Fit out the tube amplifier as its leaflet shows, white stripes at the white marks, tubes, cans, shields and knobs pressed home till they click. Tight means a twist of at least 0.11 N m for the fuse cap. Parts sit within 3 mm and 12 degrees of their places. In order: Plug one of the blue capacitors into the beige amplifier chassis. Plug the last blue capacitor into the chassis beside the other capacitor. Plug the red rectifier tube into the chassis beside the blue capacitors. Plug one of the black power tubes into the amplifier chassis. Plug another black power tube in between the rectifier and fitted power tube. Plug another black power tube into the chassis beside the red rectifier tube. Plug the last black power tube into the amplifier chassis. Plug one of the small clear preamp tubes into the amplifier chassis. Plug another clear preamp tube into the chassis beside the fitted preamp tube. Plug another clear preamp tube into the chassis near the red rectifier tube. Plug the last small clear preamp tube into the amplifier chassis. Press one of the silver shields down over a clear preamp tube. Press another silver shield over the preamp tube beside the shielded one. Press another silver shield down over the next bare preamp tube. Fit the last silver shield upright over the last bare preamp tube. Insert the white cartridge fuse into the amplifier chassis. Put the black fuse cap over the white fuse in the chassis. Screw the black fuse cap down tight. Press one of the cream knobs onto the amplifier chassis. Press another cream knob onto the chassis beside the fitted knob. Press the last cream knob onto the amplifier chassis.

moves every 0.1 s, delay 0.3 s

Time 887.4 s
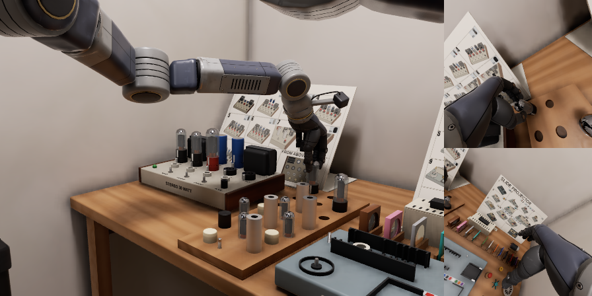C512 R605499375500600500569500572096t515488623i521606624m504606625r487607622l472604602e585496294 L560560495500600500444500417025t515475624i524436626m507436625r490460566l479461560e467506457

Lt501487497m500505498
Lt501487497i499507498m499507498r500500497l501499497
L499498499r500500497
L499497499l501499498e500496501
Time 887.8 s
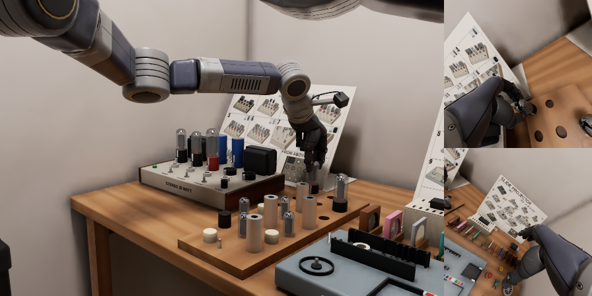C512 R605499375500600500569500572096t515488623i521606624m504606625r487607622l472604602e585496294 L560560495500600500444500417023t515473624i524435626m507436625r490460564l479461557e467506457

L499492500r500500497l500500498e500494502
L499486500e501494502
L499477500r500499497l500500498e501491503
L498468500e500486505
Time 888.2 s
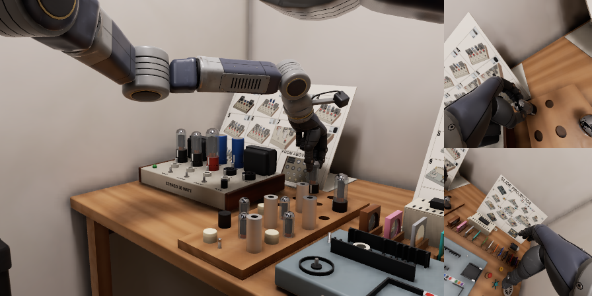C512 R605499375500600500569500572096t515488623i521606624m504606625r487607622l472604602e585496294 L560559495500600500444500417022t515473624i524436625m506437625r490460561l479460555e467505458

L496460500e498483506
L492456501500501500500t500487497r500499498l500499499e495482507
L481459504500503500500e484485509
L470466508500506500500e472491510
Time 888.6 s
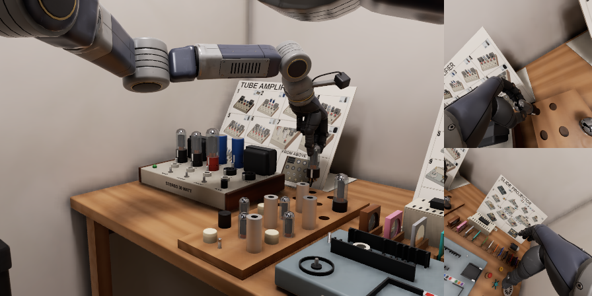C512 R605499375500600500569500572096t515488623i521606624m504606625r487607622l472604602e585496294 L559546495500600500444500417022t515473624i524436625m506437625r490459558l479460553e466499460

L460477511500509500500r499499499l500499499e462498509
L453486512499510500500e455503506
L451493513499510500500e455504503
L451498513500511500500
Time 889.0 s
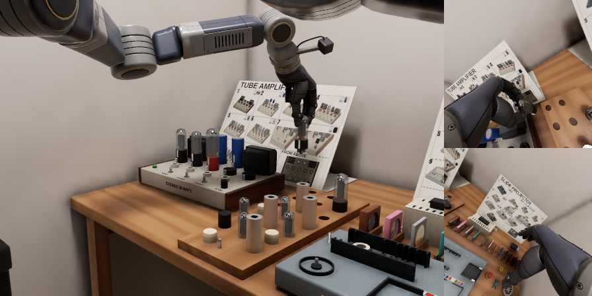C512 R605499375500600500569500572096t515488623i521606624m504606625r487607622l472604602e585496294 L548531498500600501437501422022t515473624i523436625m506436625r490458556l478459552e454495465

L451500513500511500500
L452502513500510500500
L457509511499508500500
L464516509499507500500e475512490
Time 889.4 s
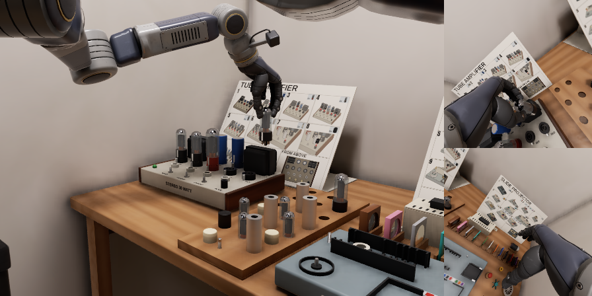C512 R605499375500600500569500573096t515488623i521606624m504606625r487607622l472604602e585496294 L526529505500600501425501434022t514473624i523436625m506436625r490458556l478458551e433498464

L477524505e484512491
L489528502500502501500e493513493
L497523500e499511495
L499515500e501508497
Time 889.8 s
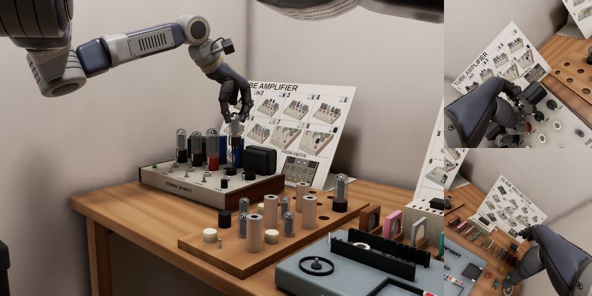C512 R605499375500600500569500572096t515488623i521606624m504606625r487607622l472604602e585496294 L511537509501600500419500441022t514473624i523436625m506436625r490458556l478458551e421504460

L499508499e501504498
hold
hold
hold
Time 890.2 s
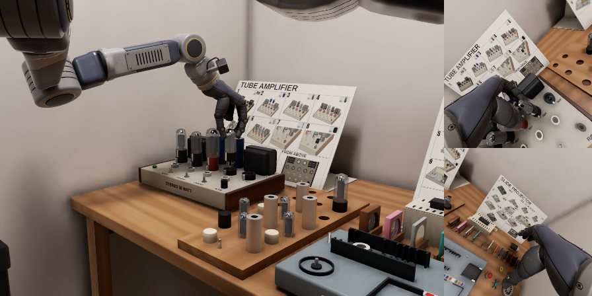C512 R605499375500600500569500573096t515488623i521606624m504606625r487607622l472604602e585496294 L510545509500600500418500442022t514473624i523436625m506436625r490458556l478458551e421508458

hold
hold
L500499499
hold
L500499499
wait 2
L499500499501500500500
L499501499502500500500
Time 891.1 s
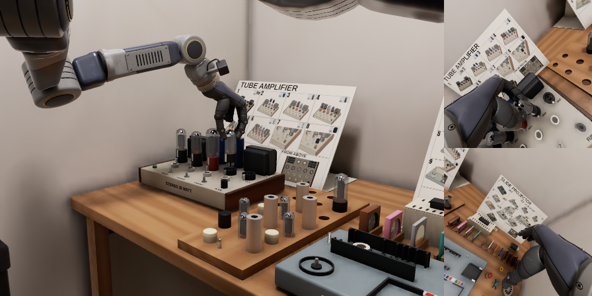C512 R605499375500600500569500572096t515488623i521606624m504606625r487607622l472604602e585496294 L510544509500600500418500442022t514473624i523436625m506436625r490458556l478458551e421508458

L499502499
L499503499
L499505500
L499506500
